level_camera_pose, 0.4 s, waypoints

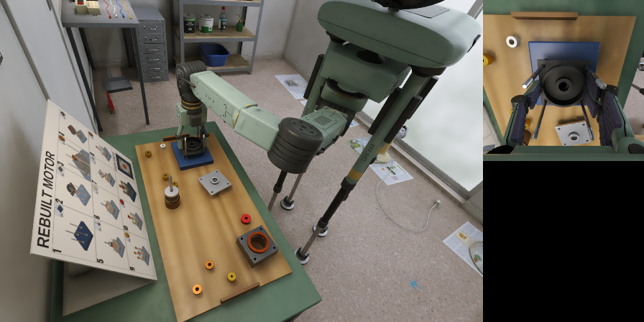R -93 574 660, 0 100 0, 91 0 42, 67. Base. Camera 646, 10 69 71, 99 -14 0
R477643415500600500591500542067 B500500500

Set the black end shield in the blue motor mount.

R477645415500600500591500542058
